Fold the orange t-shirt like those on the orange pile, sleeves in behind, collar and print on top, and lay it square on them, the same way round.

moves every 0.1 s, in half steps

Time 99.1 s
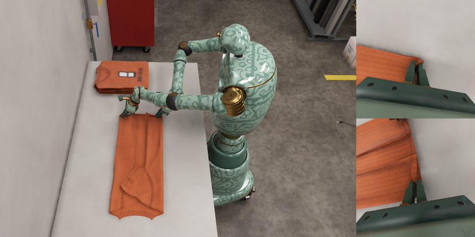C548 R487891603450586494497506600007e526810670 L433889600450586493496506600007e511813561

R498500502e496488494 L502500498
R500492500 L502492496
R500484496 L500484494
R502476492 L500476492502500500495
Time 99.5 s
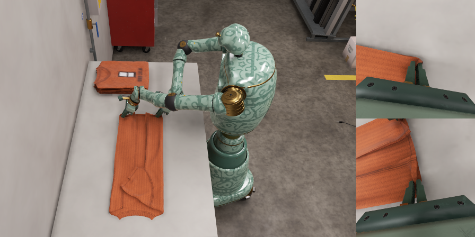C548 R487890603450587494497505600006e525807669 L433887600450586493496506600006e509812558

R500468490 L502468490
R500464488 L502464488500502498500
R502460486 L502462486
R502458486 L500458484
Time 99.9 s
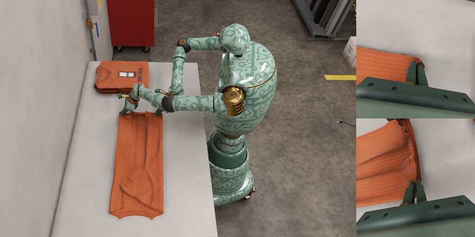C548 R487883601450587494497505600006e524803668 L433880598450587494497505600003e505807551

R502456484 L500458482502500500500
R502456482 L500458480
R502458480502500502500 L500458480
R502458480e492468482 L500458480500500502500
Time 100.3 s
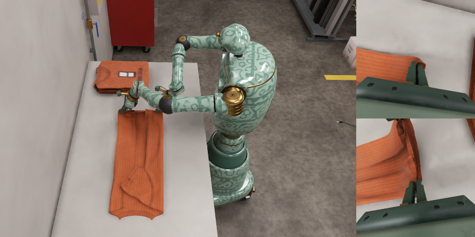C548 R487874597450586494497505600006e522797666 L433871594450587495497504600003e502801542

R502458478e490458478 L500458480
R502458478500500502500e492452476 L502460478e492468468
R502458476e494458476 L500460476
R502458476502500502500 L500458476502500502500
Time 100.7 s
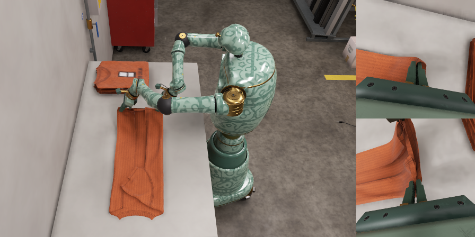C548 R487865592449586495497504600006e521788661 L433862589449586495497504600003e501794535

R502460476 L502460476
R502460476 L502460474
R502462476500500502500 L500462476
R504460474 L500462476500498502500
